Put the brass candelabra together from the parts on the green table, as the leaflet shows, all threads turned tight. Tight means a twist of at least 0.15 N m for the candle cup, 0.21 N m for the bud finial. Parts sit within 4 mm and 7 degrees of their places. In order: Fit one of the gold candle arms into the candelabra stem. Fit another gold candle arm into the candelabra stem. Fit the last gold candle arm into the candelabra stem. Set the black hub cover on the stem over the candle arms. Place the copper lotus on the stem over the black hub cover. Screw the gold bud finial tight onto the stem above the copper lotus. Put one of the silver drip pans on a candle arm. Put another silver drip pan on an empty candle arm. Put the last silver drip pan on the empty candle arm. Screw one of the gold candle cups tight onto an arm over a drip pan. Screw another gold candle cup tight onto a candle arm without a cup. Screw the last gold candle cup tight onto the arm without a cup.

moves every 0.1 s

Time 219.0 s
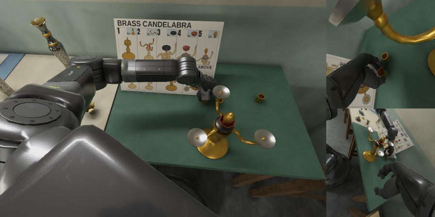C558 R602601263500600500432500573034t514523624i524571625m507571625r490540566l479539559e624550171 L541649349500600499408499460019t515468623i524434625m505436624r490460564l479461557e441594334 E535557

Lt504472489i498518495m500515495r500500497l501500497
Lt504473489i497518494m500515494r500500497l501500498
Lt503476491i497516495m500513495r500500497l500500498
Lt504472488i497517494m500514494r500500497l500500498
Lt503479493i498514496m500510496l500500498
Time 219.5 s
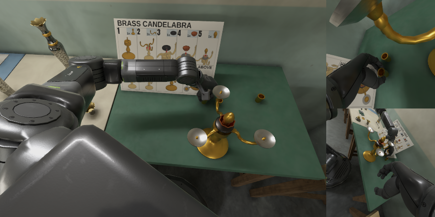C558 R602601263500600500432500573034t514523624i524571625m507571625r490540566l479539559e624550171 L541649349500600500408499460019t515469624i524435625m506437625r490460559l479461553e441594334 E535557

Lt503478492r500499497l500499498
Lt503475490i498516495m499512495
L499498500t504471488i497517494m499513494l500499499
L499495500r499499499l500499499
L500490500500499500500t503475491i498516495m500512495
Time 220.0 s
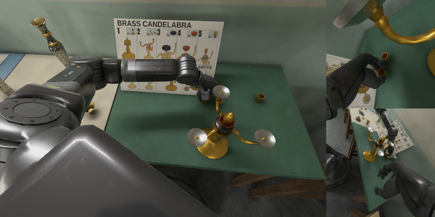C559 R602601263500600500432500573034t514523624i524571625m507571625r490540566l479539559e624550171 L541649349499600499408499460018t515469624i523434625m505437625r490459557l478459551e441594334 E535557

L500485501500498500500t502481494i499513496m501508497r500499499l500499499
L500483500500496500500r500498499
L499482500500495500500
L500474500500491500500t503477491i497514495m500510495e501492505
L500459501500483500500t504474490i497515495m499512495e505489507
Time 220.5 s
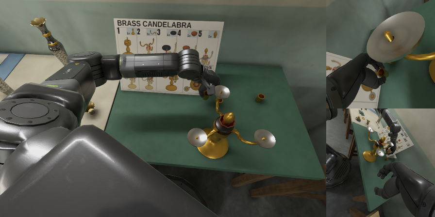C559 R602601263500600500432500573034t514523624i524571625m507571625r490540566l479539559e624550171 L541639349499600499413499451019t515470624i524435625m506437625r490457556l478458551e441591335 E535557

L500445500501475500500t504471488i497517494m499513494e513487509
L500437499500469500500
L500434499500465500500
L500434499500464500500
L500439493500464501500e546478509
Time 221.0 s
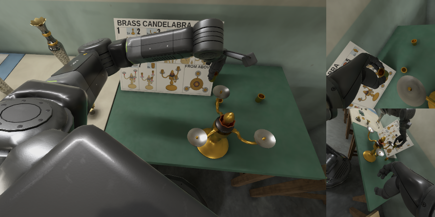C559 R602601263500600500432500573034t514523624i524571625m507571625r490540566l479539559e624550171 L541609349501600500451500413018t515469624i523435625m505437625r490457556l478458551e452585340 E535557

L501449484500464501500e548469509
L504462471500465501500e548453510
L505478460500468501500e543430510
L504490457500471501500e541422504
L501499463500476501500e535436497
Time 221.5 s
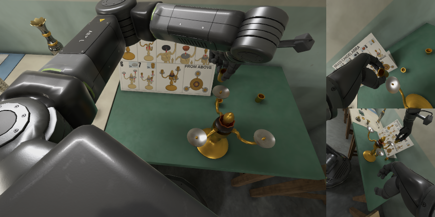C559 R602601263500600500432500573034t514523624i524571625m507571625r490540566l479539559e623550171 L544596333500600500502500400018t515469624i523435625m505437625r490457556l478458551e472560344 E535557

L500504471499482501500e529459493
L499506483499490501500e518478494
L499505493499495500500e508490497
Lt503473489m500512495e502495499
Lt501481494i499513496m501508497
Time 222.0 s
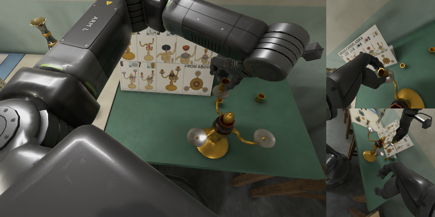C559 R602601263500600500432500573034t514523624i524571625m507571625r490540566l479539559e623550171 L544599327500600500515500401018t515469624i523435625m505437625r490457556l478458551e480548342 E535557

hold
Li498513496
L499499499t502480493
L499500499
L498501499e501494499
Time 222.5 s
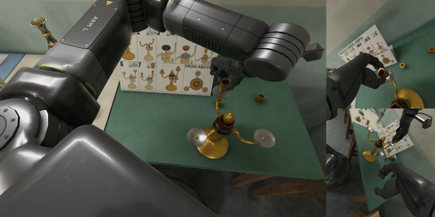C559 R602601263500600500432500573034t514523624i524571625m507571625r490540566l479539559e624550171 L544599327500600500515500401019t514470624i524435625m507437625r490457556l478458551e480548342 E535557

L498502499501500500500e501491499
L497503498e504490497
L497505498501500500500e503493498
L498505499e501493499
L499505500t504478492m499509496e501493499
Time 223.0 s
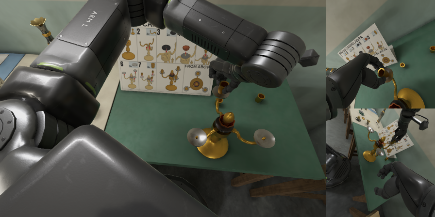C558 R602601263500600500432500573034t514523624i524571625m507571625r490540566l479539559e624550171 L543601327500600501515501401019t514470624i524435625m507437625r490457556l478458551e481544342 E535557

L499504499t504475491i498515495m499510495e504493497
L499503499t505472489i498516494m499512494
Lt504471488i497517494m500513494
hold
hold
L499500500500511500500t504474490i498515495m499511495e494487500
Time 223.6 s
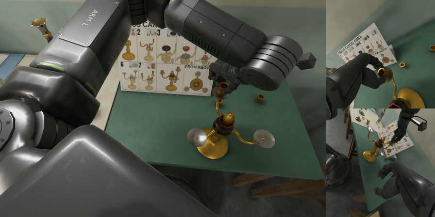C558 R602602263500600500432500573034t514523624i524571625m507571625r490540566l479539559e624550171 L544603327500600501515501401018t514469624i523435625m506437625r490457556l478458551e481543341 E535557

L499500500500524501500t503479493i498513496m500509497e483482503
L498500500500540501500t503482494i499512496m500507497
L498500501499551500500t502484495i499511497m500506498
L498500501499557500500t502486496i499510497
L498500501500558500500t502487496m500505498
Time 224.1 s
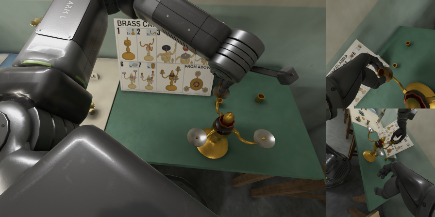C558 R602601263500600500432500573034t514523624i524571625m507571625r490540566l479539559e624550171 L543603327499600501452500412019t515470624i524434625m506437625r490457556l478458551e465539344 E535557

L498500500500557500500t501488497
Re500501500 L498500500500555500500t501489497m500504498e453505500
L498500500499551500500i498510497
L498500500499547500500t501490497
L499499501499543500500
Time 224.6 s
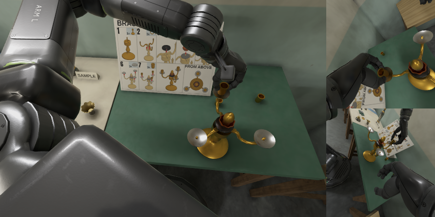C559 R602602263500600500432500573034t514523624i524571625m507571625r490540566l479539559e624550170 L543603327499600502403499474020t515470624i524434625m506436625r490457556l478458551e445541344 E535557

L499499501500541500500
Re501500500 L499499501500541500500e503507501
L499500501499541500500
L499500501499544501500
L499500500499548501500e528519504
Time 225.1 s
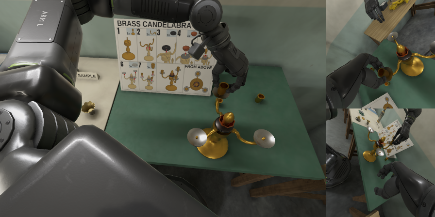C558 R602601263500600500432500573034t514523624i524571625m507571625r490540566l479539559e624551171 L544603328500600502409499542020t515470624i523434625m506437624r490457556l478458551e447546346 E535557

L499500500499553501500
L499499500499557501500i499509497m501504499
L499499500500559501500t500490497e553508497
L499500500500559501500
L499500499500559501500i499509498e555499489
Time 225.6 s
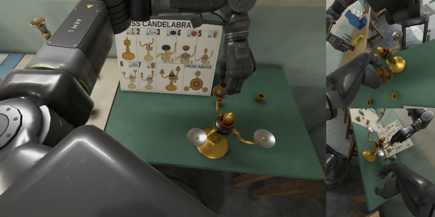C559 R602601263500600500432500573034t514523624i524571625m507571625r490540566l479539559e623551171 L544603327500600502487498599020t515470624i524434625m507436625r490457556l478458551e469552345 E535557

L499500499500559501500
L499499499500558501500e548491484
L499500499500559501500e543479482
L498499499500559501500e536474482
L498500499501558500500t501491498i498507498m500503499e530473483
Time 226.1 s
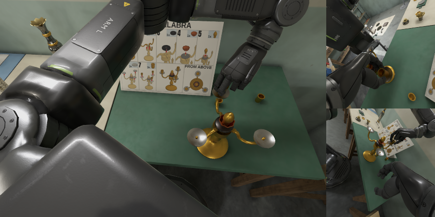C558 R602602263500600500432500573034t514523624i524571625m507571625r490540566l479539559e623551171 L544603327499600501576500565020t514470624i524435625m507436625r490457556l478458551e491546338 E535557

L498500500500549500500t501496499i499503499m500501499e520480487
L498500500500539500500t500501500i500499500m500499500
L499499500500523501500t500501500m500499500
Lt500501500i500499500m500498500
L499500500500502500500i500499500
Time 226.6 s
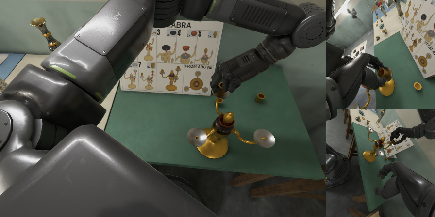C558 R602601263500600500432500573034t514523624i524571625m507571625r490540566l479539559e624551171 L544603327499600501599501515024t514472624i524433625m506435625r490457556l478458551e496540334 E535557

hold
hold
L499499500
L499499500500499500500
L499499500500491500500
L499499500500480499500m500501500e496500502
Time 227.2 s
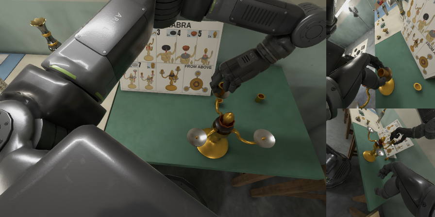C558 R602601263500600500432500573034t514523624i524571625m507571625r490540566l479539559e623551171 L544603327499600501598501518025t514472624i524432625m506433625r490457556l478458551e496541334 E535557

L499499501500464499500
L499499501500451499500e483503509
L498499501500443499500
L498499502500440499500e467503516
L498499501500440499500
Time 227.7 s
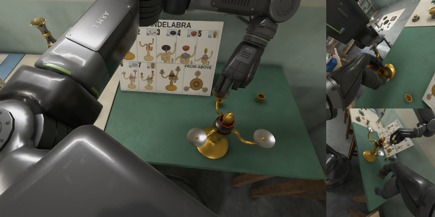C559 R602601263500600500432500573034t514523624i524571625m507571625r490540566l479539559e623551171 L544603327499600501547499588025t514472624i524432625m506433625r490457556l478458551e487543339 E535557

L498499501500440499500e453499516
L498498501500441499500
L497498501500441499500e446491510
L497498501500440499500
L497499501500441499500m500502500e449482501
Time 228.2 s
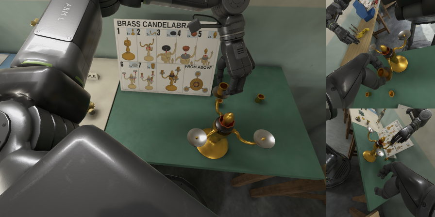C558 R602601263500600500432500573034t514523624i524571625m507571625r490540566l479539559e624551171 L544603328498600501460498592025t514472624i524432625m507433625r490457556l478458551e463540345 E535557

L497499500500443498500
L498498500501446498500e467465491
L498499499501453498500i500501500m501502499
L498499499501463499500
L498499498500471499500i500502500m500502499e506457483
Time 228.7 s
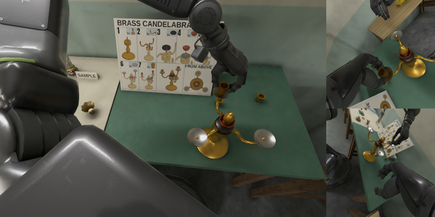C559 R602601263500600500432500573034t514523624i524571625m507571625r490540566l479539559e624551171 L544603328499600501404499527025t514472624i524432625m507434625r490457556l478458551e450525341 E535557

L498499499500474500500
L498499499500475500500i500500499e527446470
L498499499500478500500e522460475
L497499499500480500500e514478484
L497499499499482500500
